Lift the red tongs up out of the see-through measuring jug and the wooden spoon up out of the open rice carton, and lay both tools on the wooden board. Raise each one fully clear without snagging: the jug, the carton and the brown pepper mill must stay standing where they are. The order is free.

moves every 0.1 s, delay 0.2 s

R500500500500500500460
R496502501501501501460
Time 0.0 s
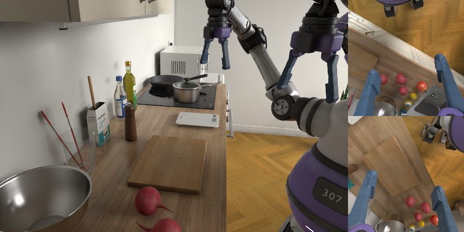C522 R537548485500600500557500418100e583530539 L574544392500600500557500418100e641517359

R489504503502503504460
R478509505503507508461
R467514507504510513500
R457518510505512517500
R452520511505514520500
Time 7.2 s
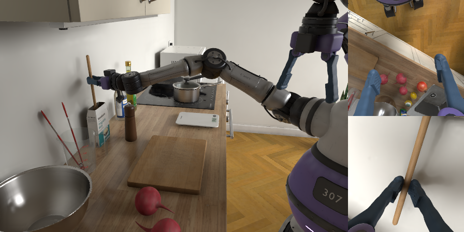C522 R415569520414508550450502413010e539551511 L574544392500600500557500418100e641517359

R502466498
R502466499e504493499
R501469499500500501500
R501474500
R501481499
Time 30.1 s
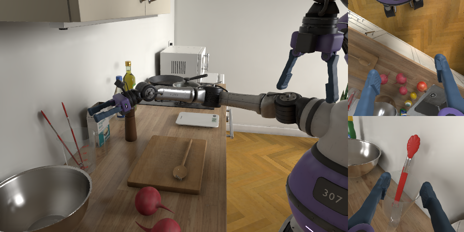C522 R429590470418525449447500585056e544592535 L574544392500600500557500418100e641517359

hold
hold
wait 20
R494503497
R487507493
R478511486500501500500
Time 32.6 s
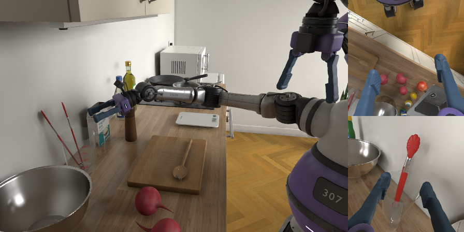C522 R429590470418526449448500585056e544592534 L574544392500600500557500418100e641517359

R471514482501501500500
R470514482501501500500
R474511484
R482507489
R490503494
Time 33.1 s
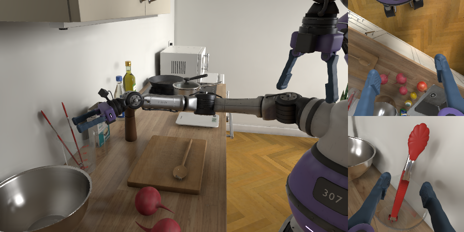C522 R415597462418526450448500585056e535596520 L574544392500600500557500418100e641517359

R495501498
hold
hold
hold
hold
hold
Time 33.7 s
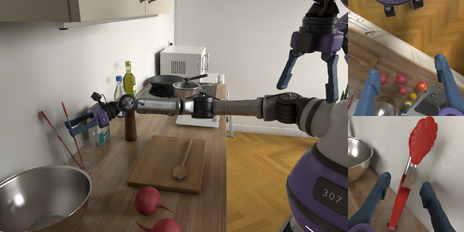C522 R411598459417526450448499586056e532597511 L574544392500600500557500418100e641517359

R500499501
hold
R500500501
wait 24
R500500500500500500460
R500500500500500500460
R500500500500500500460
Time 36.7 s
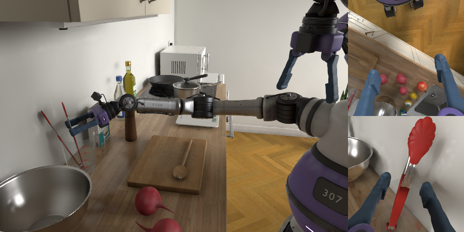C522 R411598460417526450449499586056e532597512 L574544392500600500557500418100e641517359

hold
R500500500500500500463
hold
hold
hold
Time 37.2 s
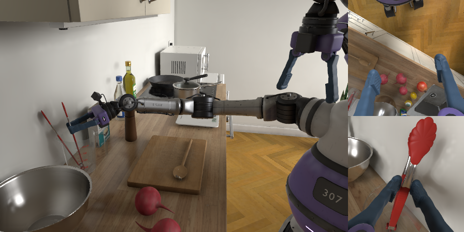C522 R411598460417526450448500586017e532597512 L574544392500600500557500418100e641517359

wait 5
R500500499
hold
hold
hold
R500500500
hold
hold
hold
R500495500
